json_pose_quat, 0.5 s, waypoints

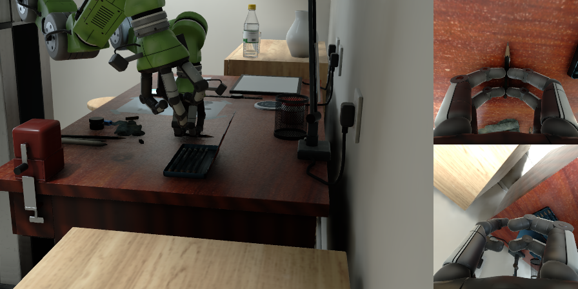R 497 -539 143, 31 0 -95, -72 65 -24, 0, tips 0 0 147, 18 11 108, -18 12 108, -18 -12 108. L 427 -156 -1, 0 0 -100, -5 -100 0, 2, tips 18 9 130, 18 -8 130, -18 -9 130, -18 9 130. Camera 705 -1431 376, -16 94 -29, 99 17 1
{"right": {"position": [0.497, -0.539, 0.143], "rotation": [0.142, -0.413, 0.897, -0.066], "gripper": 0.000, "thumb": [0.000, 0.000, 0.147], "index": [0.018, 0.011, 0.108], "middle": [-0.018, 0.012, 0.108], "ring": [-0.018, -0.012, 0.108]}, "left": {"position": [0.427, -0.156, -0.001], "rotation": [0.000, 1.000, -0.024, 0.001], "gripper": 0.002, "thumb": [0.018, 0.009, 0.130], "index": [0.018, -0.008, 0.130], "middle": [-0.018, -0.009, 0.130], "ring": [-0.018, 0.009, 0.130]}}

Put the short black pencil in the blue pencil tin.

{"left": {"position": [0.434, -0.179, 0.045], "rotation": [0.011, 0.996, 0.085, 0.028], "gripper": 0.000, "thumb": [0.018, 0.008, 0.128], "index": [0.018, -0.005, 0.128], "middle": [-0.018, -0.005, 0.128], "ring": [-0.018, 0.005, 0.128]}}
